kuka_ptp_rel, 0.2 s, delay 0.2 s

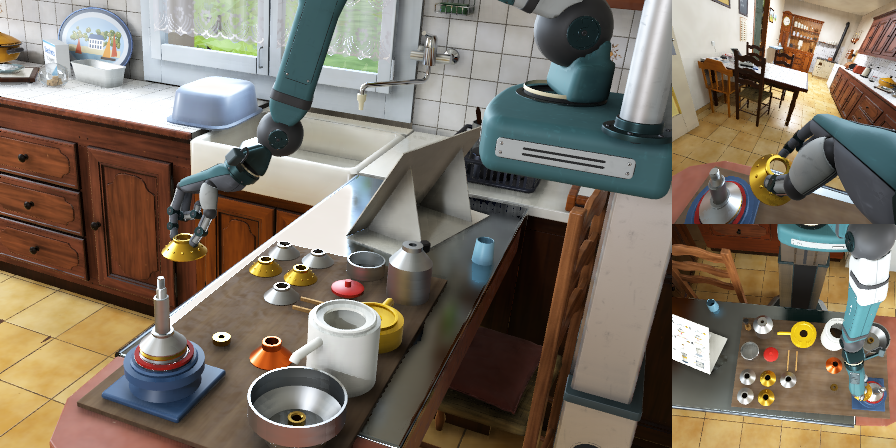R joints -22 60 105 -30 41, 597 259 252, 7 46 -89, 99 -16 0, 18, tips 16 24 124, 15 68 125, 6 45 63. Torso joints 980. Camera -49 1162 750, 35 -85 -39, -91 -40 6

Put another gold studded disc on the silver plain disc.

PTP_REL {A1 -2.46, A2 1.12, A3 -2.51, A4 1.33, A5 -0.26}
GRIP(3.3)
